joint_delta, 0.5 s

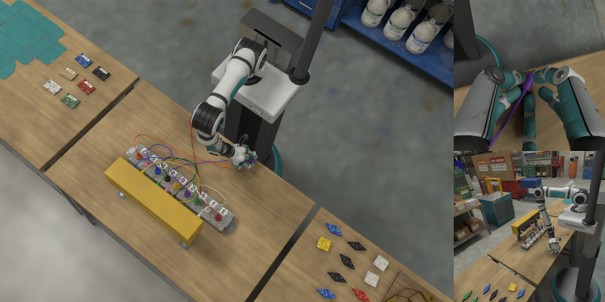R joints -10 77 121 -102 -37 81, 198 176 24, -48 51 -72, 84 50 -21, 27, tips 0 -22 146, 21 -7 146, 12 18 146, -12 18 146, -20 -7 146. Torso joints 935. Base. Camera 1022 525 1965, -37 -22 -90, -61 79 6

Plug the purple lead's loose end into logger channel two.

R505507491493501504487t500508500i494502500m496494500r503494501l506502501 B500500500
